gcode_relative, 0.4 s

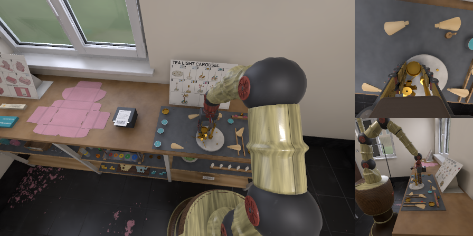R 537 39 54, 0 0 -100, 7 -100 0, 44. Base. Camera 49 194 865, 57 1 -82, 2 -100 0

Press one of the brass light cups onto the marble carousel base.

G91 G1 X0.8 Y-0.1 Z2.7 A0.0 B0.0 C0.0 S34.6
